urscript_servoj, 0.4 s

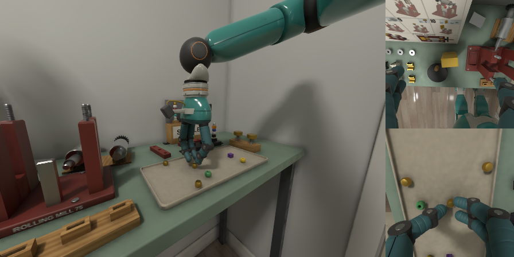R joints 128 83 -108 127 96 -67 66, 420 -231 814, -1 0 -100, 100 2 -1, 10, tips 0 -13 144, 12 13 146, -12 15 145. L joints 151 73 -97 89 -60 100 -43, 509 225 1079, 0 0 -100, 0 -100 0, 126, tips 0 75 145, 12 -74 147, -12 -74 147. Torso joints 366. Base. Head -34 10. Camera 170 -52 944, 81 -55 -18, -56 -83 0
servoj([2.2415, 1.4408, -1.8777, 2.2138, 1.6736, -1.1733, 1.1535]) # right
rq_move(235) # right
set_thumb([0.000, -0.013, 0.144]) # right
set_index([0.012, 0.013, 0.146]) # right
set_middle([-0.012, 0.015, 0.145]) # right
servoj([2.6352, 1.2802, -1.6914, 1.5618, -1.0396, 1.7524, -0.7521]) # left
rq_move(0) # left
set_thumb([0.000, 0.075, 0.145]) # left
set_index([0.012, -0.074, 0.147]) # left
set_middle([-0.012, -0.074, 0.147]) # left
set_torso([0.366])
set_base([0.000, 0.000, 0.0000])
set_head([-0.5987, 0.1829])

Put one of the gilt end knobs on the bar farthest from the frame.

servoj([2.2176, 1.4316, -1.8840, 2.2129, 1.6470, -1.1533, 1.1641]) # right
rq_move(228) # right
set_thumb([0.000, -0.016, 0.146]) # right
set_index([0.012, 0.014, 0.147]) # right
set_middle([-0.012, 0.015, 0.147]) # right
